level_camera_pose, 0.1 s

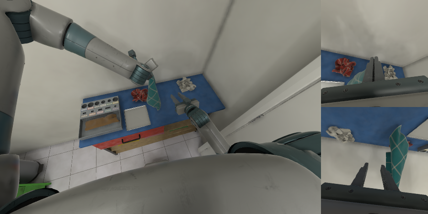R 100 599 459, -34 40 85, -93 -3 -36, 42. L -68 458 557, 5 57 82, 79 -53 32, 2. Base. Head -12 58. Camera 1610, 0 85 53, 100 0 0
R525650365466540585407497464042 L483615389505557582579447532002 B500500500 E500500

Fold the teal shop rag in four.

R526652363462537585408497460042 L485612389507555584588456521000
